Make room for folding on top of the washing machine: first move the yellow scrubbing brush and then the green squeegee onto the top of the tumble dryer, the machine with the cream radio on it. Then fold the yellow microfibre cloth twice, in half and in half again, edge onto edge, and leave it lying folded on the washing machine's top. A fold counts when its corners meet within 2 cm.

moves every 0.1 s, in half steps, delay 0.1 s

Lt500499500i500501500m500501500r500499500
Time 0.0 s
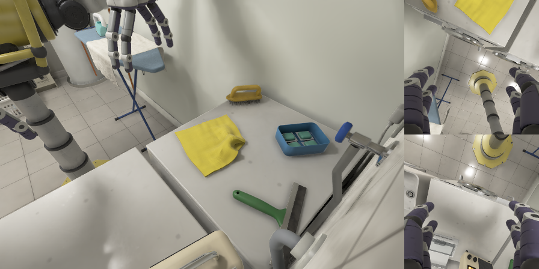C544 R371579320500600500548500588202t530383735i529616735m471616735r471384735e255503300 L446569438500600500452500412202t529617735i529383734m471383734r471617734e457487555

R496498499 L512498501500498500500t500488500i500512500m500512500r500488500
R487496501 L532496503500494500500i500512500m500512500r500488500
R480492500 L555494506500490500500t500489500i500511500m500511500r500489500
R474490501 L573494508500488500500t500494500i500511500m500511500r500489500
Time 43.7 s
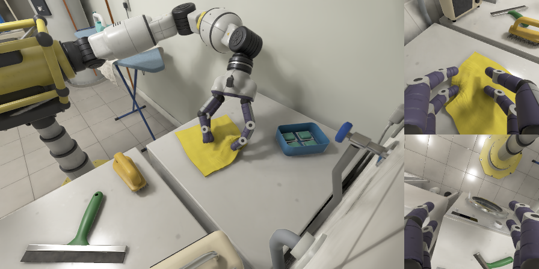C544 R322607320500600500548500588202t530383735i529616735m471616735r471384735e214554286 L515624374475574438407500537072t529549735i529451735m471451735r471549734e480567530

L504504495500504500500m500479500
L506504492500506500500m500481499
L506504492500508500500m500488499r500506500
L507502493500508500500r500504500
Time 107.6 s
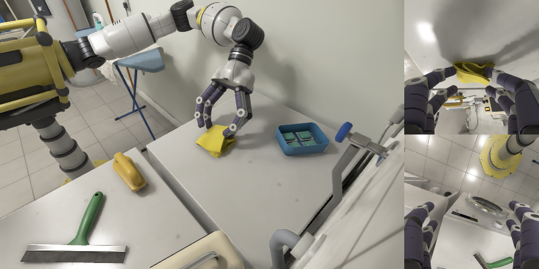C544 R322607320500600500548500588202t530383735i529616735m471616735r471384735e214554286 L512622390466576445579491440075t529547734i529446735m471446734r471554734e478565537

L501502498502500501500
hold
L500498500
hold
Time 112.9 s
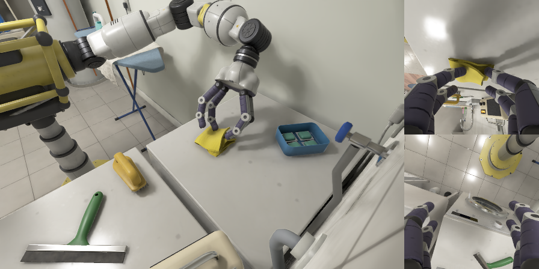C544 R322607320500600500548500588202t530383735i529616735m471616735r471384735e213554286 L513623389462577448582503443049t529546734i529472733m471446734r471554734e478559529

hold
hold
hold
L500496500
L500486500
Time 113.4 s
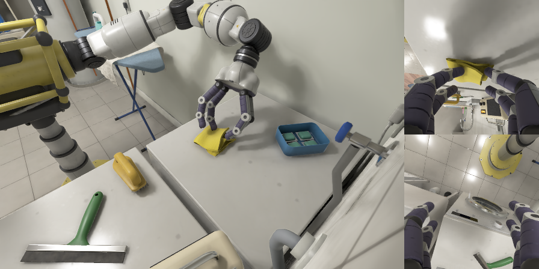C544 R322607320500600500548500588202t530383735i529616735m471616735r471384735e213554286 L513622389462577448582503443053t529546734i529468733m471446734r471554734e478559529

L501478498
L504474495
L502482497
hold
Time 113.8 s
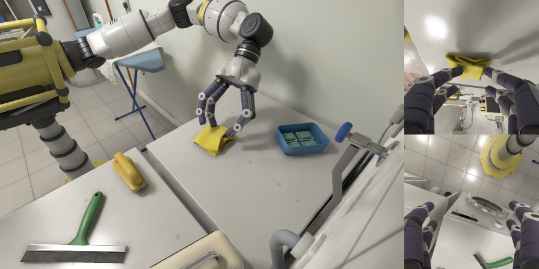C544 R322607320500600500548500588202t530383735i529616735m471616735r471384735e214554286 L513618388462576448582503443056t529546734i529465734m471446734r471554734e478557528

L500500500i500499500
hold
hold
L502500497501502498500t500493500i500505500m500507500r500493500
L506498495502504497500t500488500i500505500m500511500r500488500
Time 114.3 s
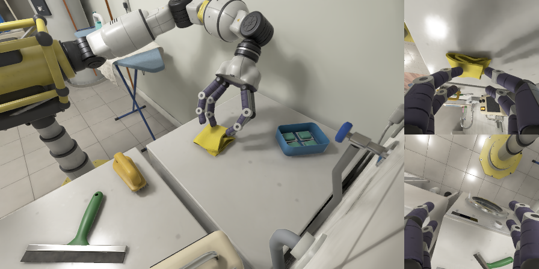C544 R322607320500600500548500588202t530383735i529616735m471616735r471384735e213554286 L513617388462577448582503443057t529546734i529464734m471446734r471554734e478557528

L509496491504508495500t500488500m500511500r500488500
L510496490505510494500t500495500m500511500r500488500
L512494487509512491500t500495500m500511500r500488500
L515492483510514490500m500511500r500489500
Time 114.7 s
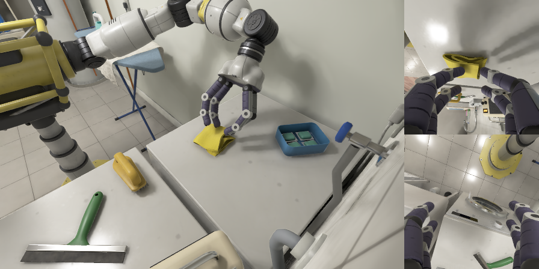C544 R322607320500600500548500588202t530383735i529616735m471616735r471384735e214554286 L515617386462579453578501438040t529534734i529469734m471459734r471540734e478554522

L515492483510514490500t500496499i500505499m500502499r500498499
L515494486509512491500t500490497i500515496m500511497r500489496
L511496488506510492500t500498500i500503500m500503500r500497500
L507496490505508494500t500495499i500507498m500511498r500489498
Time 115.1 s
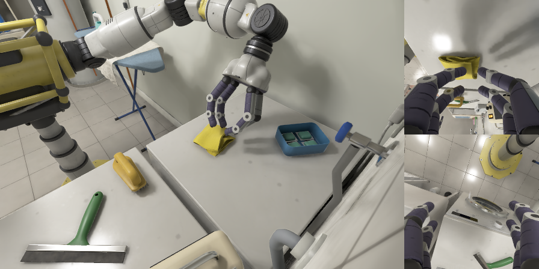C544 R322607320500600500548500588202t530383735i529616735m471616735r471384735e214554286 L519615384462584462572501430024t529526733i529477732m471469733r471530732e477549509

L505496494504506495500t500504502i500493502m500497502r500503502
L505498496502502497500t500504502i500493502m500498502
L504500498t500505501i500492502
L501500498501500498500
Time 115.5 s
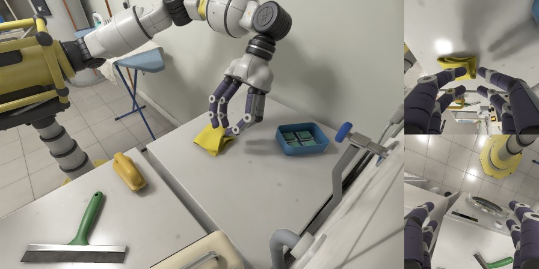C544 R322607320500600500548500588202t530383735i529616735m471616735r471384735e214554286 L520615383463586465569500428032t529529735i529472734m471470734r471529734e477548504

Lt500501500
hold
L500502500
L501510498503500502500
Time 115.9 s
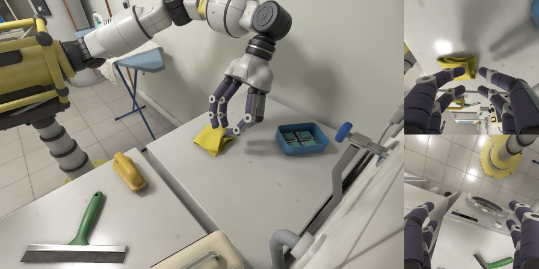C544 R322607320500600500548500588202t530383735i529616735m471616735r471384735e213554286 L520615382464587466569500428036t529531735i529469735m471469735r471530734e477547503

L501518496505500506500
L502524494505500506500
L502524494505500506500
L501522496508500506500
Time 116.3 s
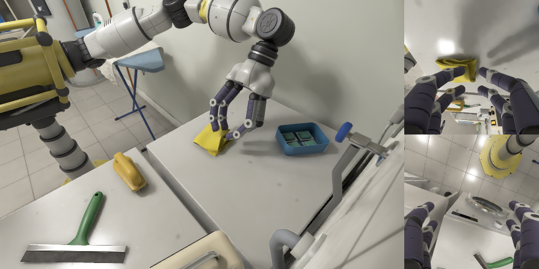C544 R322607320500600500548500588202t530383735i529616735m471616735r471384735e213554286 L520619382460586468569505428036t529531735i529469735m471469735r471530734e477548499

L502522494508500506500
L502522494506500505500
L501520496505500504500
L500512497503498502500
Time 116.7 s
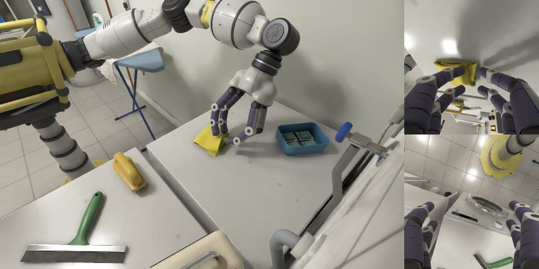C544 R322607320500600500548500588202t530383735i529616735m471616735r471384735e214554286 L520624381456586473568512428036t529531735i529469735m471469735r471530734e477551491

hold
hold
Li500506501
hold
Li500507501
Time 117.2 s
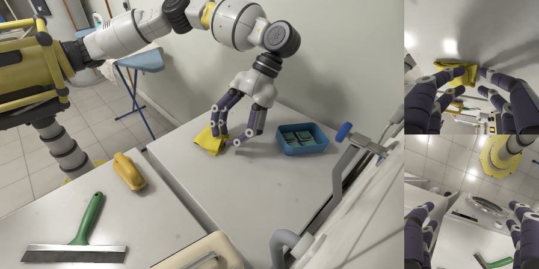C544 R322607320500600500548500588202t530383735i529616735m471616735r471384735e213554286 L520624381456586474569514429036t529531735i529470735m471469735r471530734e477551489

Li500508500
Li500507499
Li500505499
hold
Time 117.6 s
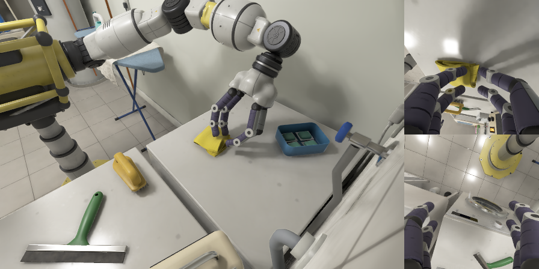C544 R322607320500600500548500588202t530383735i529616735m471616735r471384735e213554286 L520624381456586474569514429030t529531735i529476736m471469735r471530734e477551489

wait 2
Li500509499
hold
Li500509499
Li500509498
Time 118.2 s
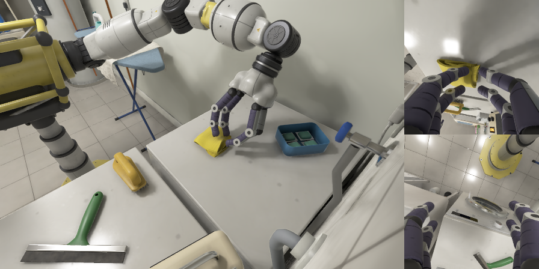C544 R322607320500600500548500588202t530383735i529616735m471616735r471384735e213554286 L520624381456586474569514429024t529531735i529482735m471469735r471530734e477551489

hold
hold
hold
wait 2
L500496500
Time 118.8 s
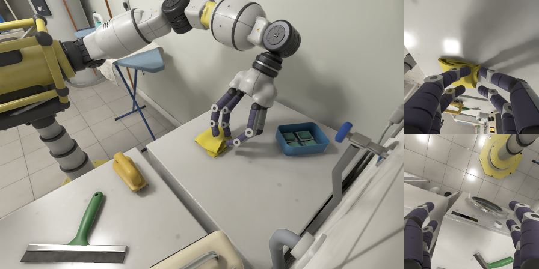C544 R322607320500600500548500588202t530383735i529616735m471616735r471384735e213554286 L520624381456586474569514429021t529532735i529486734m471469735r471530734e477551489

L500488500
L500476500
L500470500
L500478500
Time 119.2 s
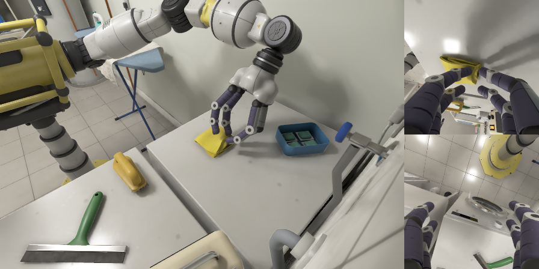C544 R322607320500600500548500588202t530383735i529616735m471616735r471384735e213554286 L520620381456586473569513429017t529531735i529489733m471469735r471530734e477550489

hold
hold
hold
hold
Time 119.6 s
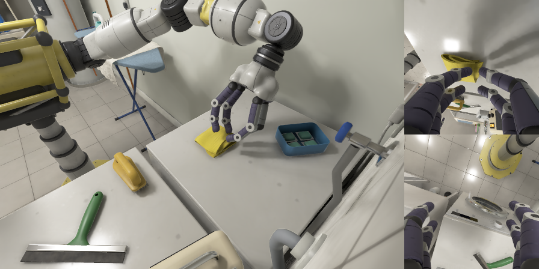C544 R322607320500600500548500588202t530383735i529616735m471616735r471384735e213554286 L520618381456586473569513429016t529531735i529489733m471469735r471530734e476549489

Lt500513500i500494500
hold
Lt500513500i500494500
Lt500508500i500492501
Li500492501
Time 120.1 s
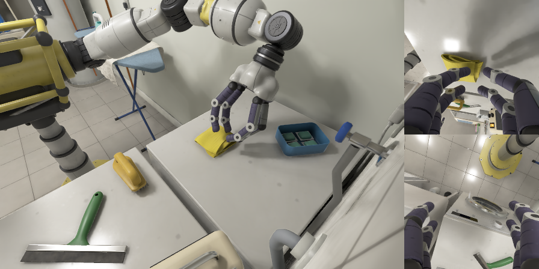C544 R322607320500600500548500588202t530383735i529616735m471616735r471384735e214554286 L520618381456586473569513429034t529544735i529484733m471469735r471530734e476549489

Li500492501
Li500492501
hold
hold
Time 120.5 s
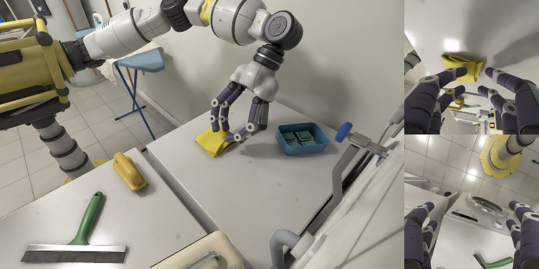C544 R322607320500600500548500588202t530383735i529616735m471616735r471384735e213554286 L520618381456586473569513429048t529549735i529475734m471469735r471530734e476549489

L496496505496502499500
L492494511490502497500
L487490518485502497500e506508576
L486488519484502495500
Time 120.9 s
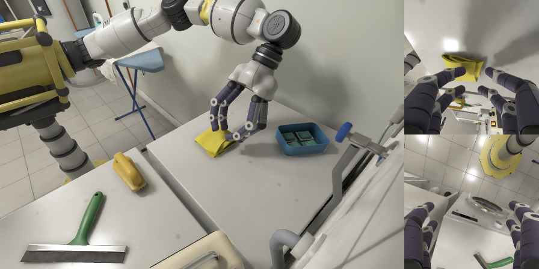C544 R322607320500600500548500588202t530383735i529616735m471616735r471384735e213554286 L519618382457585471568510428052t529549735i529472735m471469735r471530734e477549494

L488490516485502497500
L489492512488500499500
L494496505493500500500
hold
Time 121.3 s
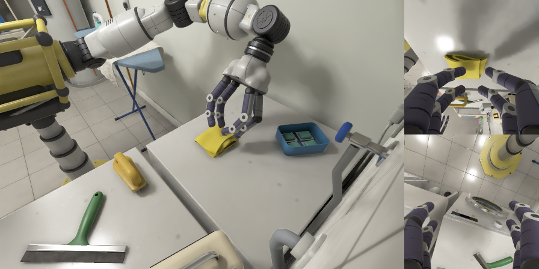C544 R322607320500600500548500588202t530383735i529616735m471616735r471384735e213554286 L517616385459583463568500427052t529549735i529472735m471469735r471530734e478550508

hold
hold
hold
hold
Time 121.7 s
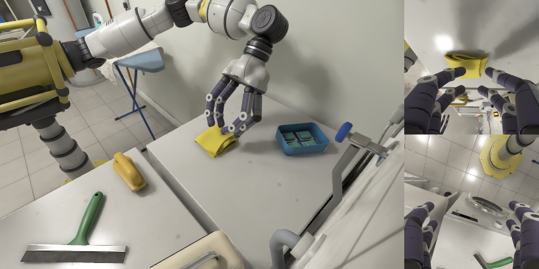C544 R322607320500600500548500588202t530383735i529616735m471616735r471384735e213554286 L517615385459583462568500426052t529549735i529472735m471469735r471530734e478551509

L502502501
hold
hold
hold
